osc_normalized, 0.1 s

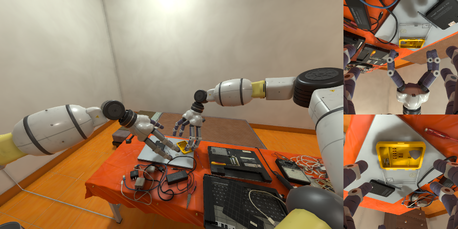R 763 -400 96, 0 37 -93, -100 -1 0, 149, tips 30 -88 234, 29 87 234, -29 87 234, -29 -88 234. L 710 -233 193, 0 -69 -72, 100 -1 0, 202, tips 30 117 235, 29 -117 234, -29 -117 234, -29 117 234. Camera 192 -39 635, 81 -38 -44, -42 -91 0

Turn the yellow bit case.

[0.004, 0.019, -0.059, 0.000, 0.001, -0.004, -0.49, 0.000, 0.000, 0.000, 0.000, 0.000, 0.000, 0.000, 0.000, 0.000, 0.000, 0.000, 0.000, 0.000, 0.000, 0.000, 0.000, 0.000, 0.000, -1.00, 0.000, 0.000, 0.000, 0.000, 0.000, 0.000, 0.000, 0.000, 0.000, 0.000, 0.000, 0.000]
